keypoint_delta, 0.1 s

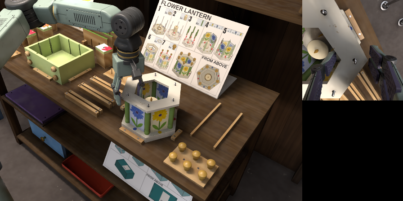R -48 560 693, 0 100 -1, -93 0 -37, 62. Camera 701, 3 64 77, 100 -4 0

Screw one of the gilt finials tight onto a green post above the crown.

R500492500500500500500500500
